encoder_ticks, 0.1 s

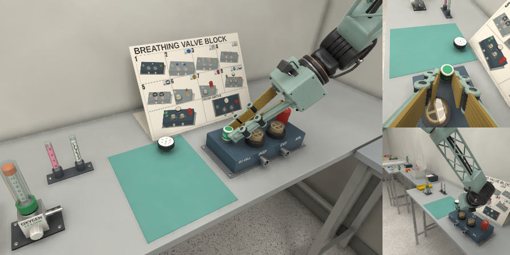R joints 36 51 93 52 62 -139, 809 -276 91, 28 65 -70, 92 -39 0, 28. Torso joints 145. Base. Camera 367 147 512, 70 -43 -57, -50 -86 4
2458,2627,3105,2638,2750,465,28,145,0,0,2048

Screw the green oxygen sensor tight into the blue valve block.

2456,2626,3105,2633,2747,471,41,145,0,0,2048
